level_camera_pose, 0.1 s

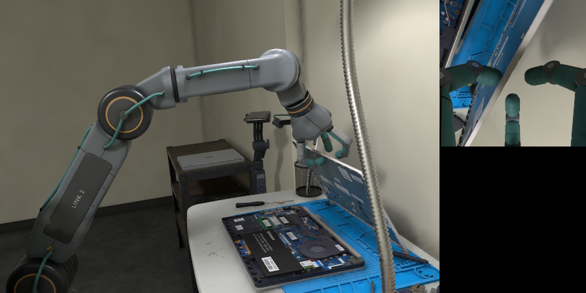R 234 254 875, 47 84 28, 84 -52 17, 30, tips 0 -23 132, 20 12 132, -21 12 132. Camera 442, -2 23 97, 100 9 0
R558563469547584528584448517030t500500500i500500500m500500500

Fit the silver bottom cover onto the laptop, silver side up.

R558564469546584528584448517021t500505500i497498501m504498501
